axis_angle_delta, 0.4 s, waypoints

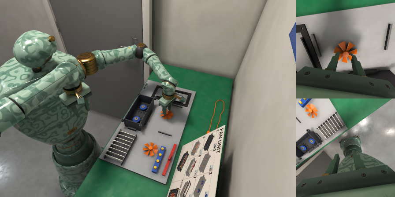R 312 30 293, 0 1 -100, -4 -100 -1, 40. L 475 449 52, 0 0 -100, -2 -100 0, 38. Camera 887 -198 918, -46 53 -71, 76 65 -1

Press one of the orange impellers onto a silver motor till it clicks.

right position: -0.1 0.0 0.0
left position: 0.0 0.0 -1.2; rotation: 0.22 0.00 -0.98 0.9
